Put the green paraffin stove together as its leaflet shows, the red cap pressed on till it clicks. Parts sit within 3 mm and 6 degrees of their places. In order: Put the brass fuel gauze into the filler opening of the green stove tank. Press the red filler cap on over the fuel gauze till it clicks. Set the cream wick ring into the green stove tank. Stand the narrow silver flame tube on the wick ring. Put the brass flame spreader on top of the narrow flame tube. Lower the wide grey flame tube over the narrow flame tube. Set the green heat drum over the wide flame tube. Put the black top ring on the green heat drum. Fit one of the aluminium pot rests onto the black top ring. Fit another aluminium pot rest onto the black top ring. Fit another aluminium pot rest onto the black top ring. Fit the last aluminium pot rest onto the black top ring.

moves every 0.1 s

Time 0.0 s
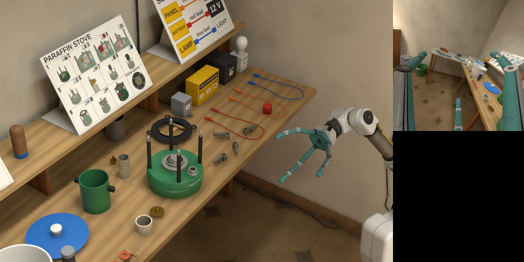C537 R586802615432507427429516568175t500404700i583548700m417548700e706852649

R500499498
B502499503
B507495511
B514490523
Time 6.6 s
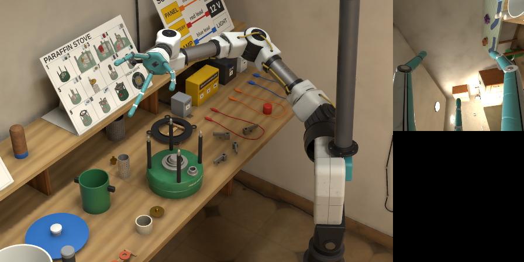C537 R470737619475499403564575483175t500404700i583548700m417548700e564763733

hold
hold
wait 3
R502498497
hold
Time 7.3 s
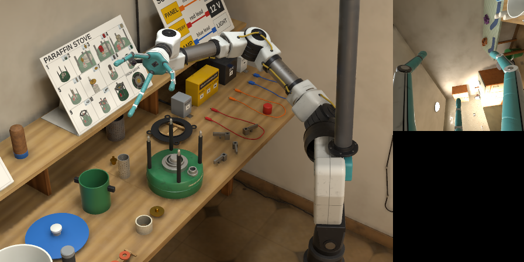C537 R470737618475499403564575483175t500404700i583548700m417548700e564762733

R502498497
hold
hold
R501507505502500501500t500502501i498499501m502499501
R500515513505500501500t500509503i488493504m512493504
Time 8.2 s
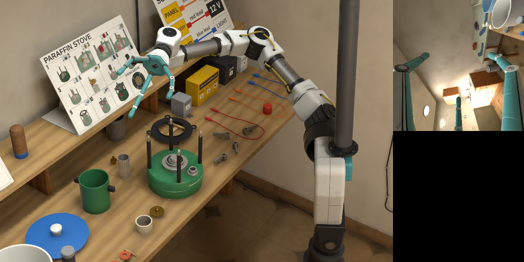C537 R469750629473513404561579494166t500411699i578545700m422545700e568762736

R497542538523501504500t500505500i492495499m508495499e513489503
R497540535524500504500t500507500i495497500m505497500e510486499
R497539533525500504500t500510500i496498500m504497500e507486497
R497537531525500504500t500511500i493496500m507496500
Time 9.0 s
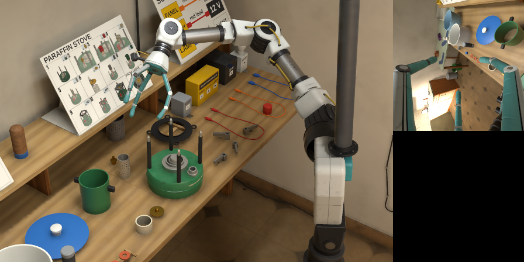C537 R466781654469558425552576538121t500432700i558534701m442533701e573755736

R498532525525498503500t500508499i496497499m504498499e496496495
R498533525525498503500t500511500i491495500m509495500e495497495
R497533525525498502500t500511500i490494500m510494500e495497495
R498533524525498502500t500506500i490494500m510494500e493501496
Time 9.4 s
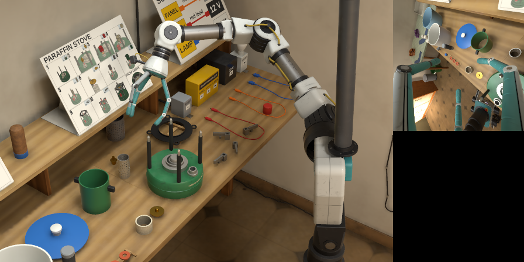C537 R465793664468575442548566558108t500440700i553531700m447531700e572754734

R498533523525497502500t500508500i490494500m509494500e493498494
R497534524524497502500t500506500i495497500m505497500e492499494
R497534524524497501500t500510500i496498500m504498500
R497534524524497501500t500506500i494496500m506497500e491499493
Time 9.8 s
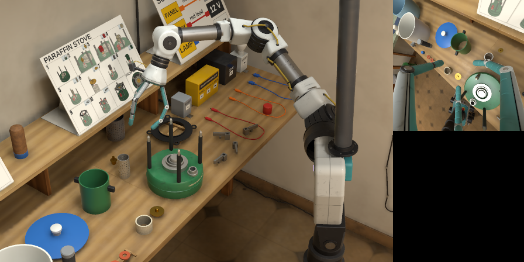C537 R463806674467588464544547576087t500450700i543525700m457525700e570753732

R498536525525496500500t500509500i490494500m510494500e491500493
R497537525525496500500t500507500i490494500m510494500e488505494
R497538527525496500500t500511500i495498500m509495500e487506494
R497539527524497500500t500507500i494497500e485511495
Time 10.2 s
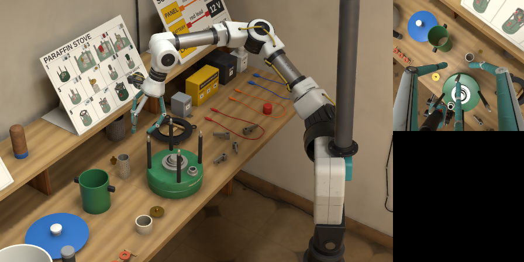C537 R462821687468594493540520589060t500463700i532518700m469518700e566753729

R497542529524497499500t500505500i495497500m505497500e485510494
R497544531524497498500t500507500i493496500m505497500e483512493
R496547533524496498500t500506500m505497500e481519495
R497549534523496498500t500506500i495497500m505497500e483523498
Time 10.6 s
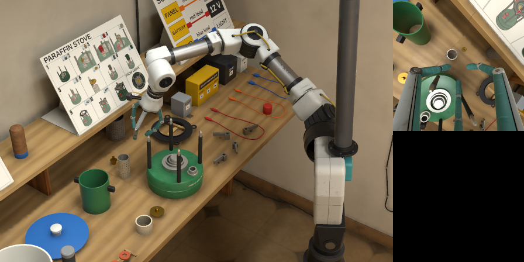C537 R460837700469593519536493593044t500472700i525515700m475514700e561757727

R497550535521497498500t500506500i495497500m505497500e484523498
R496547534518498498500i495497500m505497500e484527499
R492541528513498499500t500512496i486492495m515492495e485529500
R487535523508499499500t500501500i499499500m501499500e484527497
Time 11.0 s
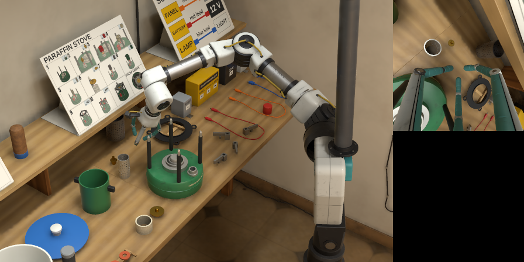C537 R459854713471588538533472590025t500480699i517510699m484509699e555766727

R480530518i502501501e485522494
R475525513
R470519505
R467512496
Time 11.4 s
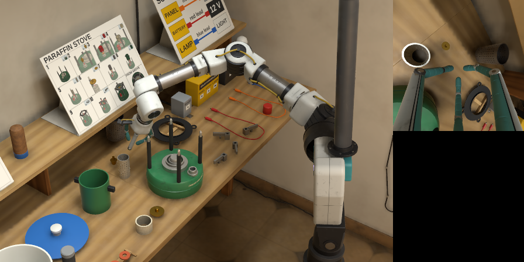C537 R450864719472587541532469589030t500479700i518510700m481510700e549773723

R468504484
R471498475
R475498470
R479502469
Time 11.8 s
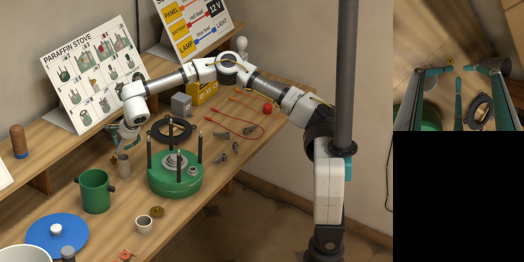C537 R439865712472587541532469589030t500479700i518510700m481510700e540777713

R485508476
R491510485
R497507493
hold
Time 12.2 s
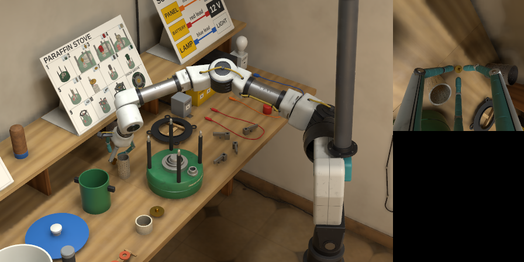C537 R435868706471587541532469589030t500479700i518510700m481510700e536780707

R501500498
hold
hold
hold
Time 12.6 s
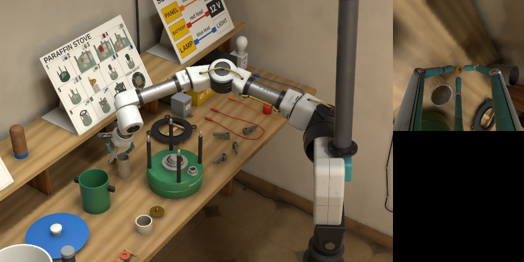C537 R435869706471587541532469589030t500479700i518510700m481510700e536780707

hold
R501498500
hold
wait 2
R503500504
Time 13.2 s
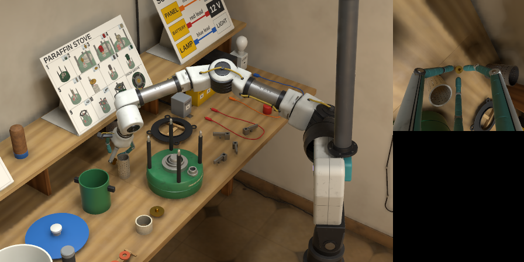C537 R435869706471587541532469589030t500479700i518510700m481510700e536780707

R504503509t500501500m501500500
R503508512
R500512511i499499500m502499500
R497514509t500501500
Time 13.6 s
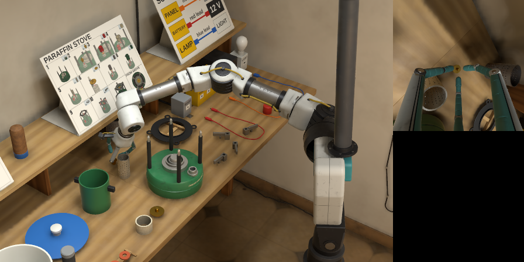C537 R435872710471587541532469589028t500480700i518510700m483510700e537781709

R496514507
R497509505
hold
hold
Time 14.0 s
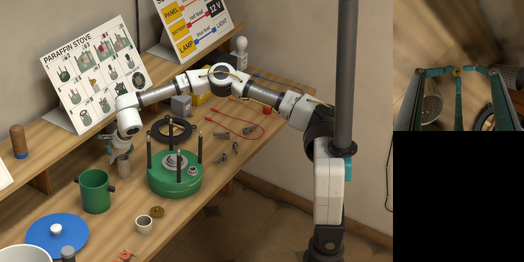C537 R434876712471587541532469589026t500480700i517510700m483510700e536785709

Rt500503500i497499500m503498500
Rt500505500i495498500m505497500
Rt500505500i495498500m505497500
Rt500501500i496497500m505497500
Ri496497500m501499500
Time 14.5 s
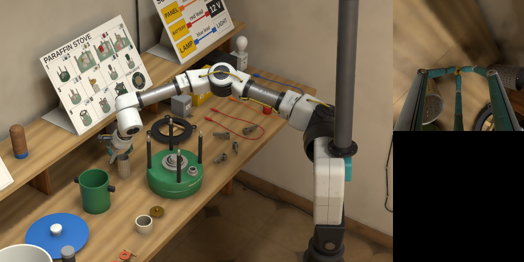C537 R434876712471587541532469589016t500485700i512507700m488507700e536784709

Ri495497500
Ri495497500
Ri495497500
Ri495497500
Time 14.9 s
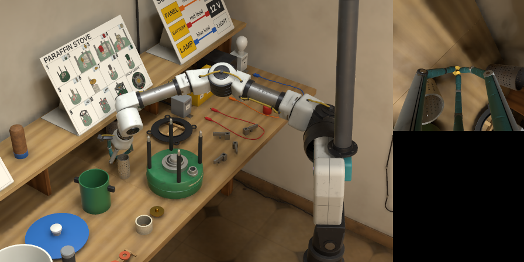C537 R434876712471587541532469589012t500484700i507504700m488506700e536784709

Rt500502499i498499499m503499499
Rt500506498i493496496m508496497
Rt500510497i489494494m513493495
R502498498t500507498i492496497m508495497
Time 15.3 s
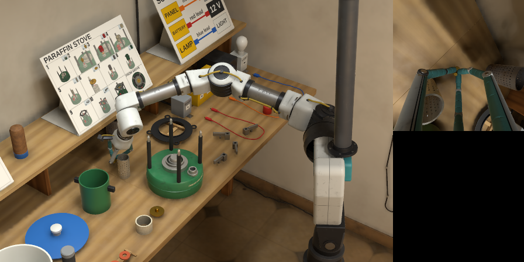C537 R434876712471587541532469589003t500488698i502501698m493504698e536784709

R503493497
R504488495i494497498m507496497
R505484493t500501500i498500499m504498499
R506484491t500502500i496499499m506497499
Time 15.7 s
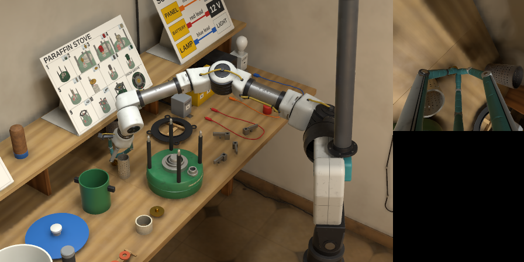C537 R434873711471587541532469589000t500490698i501500697m493504698e537782709

R506486492t500501501i501502502m502499501
R505489494t500502501m503499501
Rt500503501i500501501m504498500
Rt500504500m505497499
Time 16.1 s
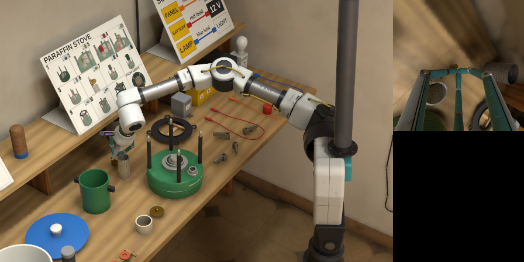C537 R436869709471587541532469589001t500491700i504501700m494504700e538780710

Rt500505500m504497499
Rt500506500
Rt500504499i494497498m506497498
Rt500504498i493496497m508496497
R501499498500501501500t500498498i499499498m502499498
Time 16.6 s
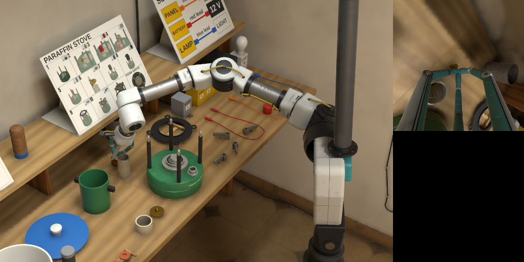C537 R436869709471587541532469589000t500494700i504503700m494503700e538780710

R501500498500503503500t500488499i511506499m491506499
R502501497500504504500t500482500i518510500m484510500
R502501497500504504500t500484501i517510501m484509501
R501501496500504504500t500492500m491505500
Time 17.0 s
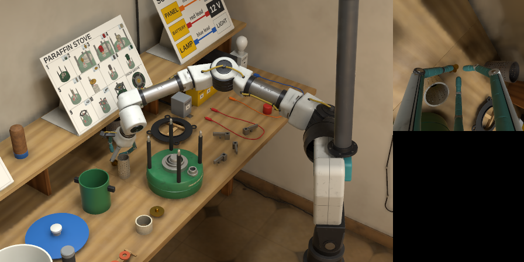C537 R436870708470586541536470588028t500478699i517510699m483510700e538780710

R501501497500504504500i503502500
R501502496500504504500
R502501497500504504500
R501500498
